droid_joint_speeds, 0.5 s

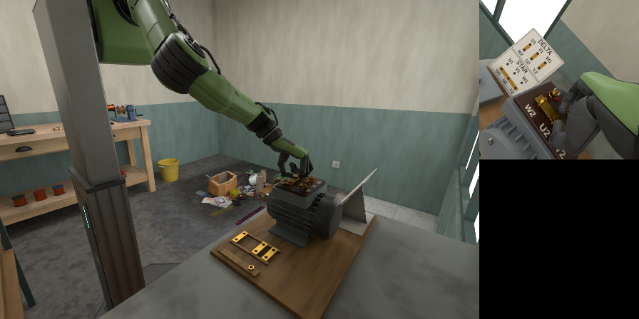R joints -29 52 97 -63 92, 297 -547 191, -2 -14 -99, 42 -90 12, 5, tips 17 32 107, 18 61 108, 7 44 73, -10 41 65. Torso joints 944. Base. Camera -271 -861 469, 68 66 -32, 70 -72 -1

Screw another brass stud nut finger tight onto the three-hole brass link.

[-0.20, 0.17, -0.04, 0.55, -0.53, 1.00, 0.002, 0.006, -0.006, 0.002, -0.010, -0.007, 0.000, 0.000, -0.006, 0.000, -0.001, -0.006, 0.000, 0.000, 0.000, 0.000]
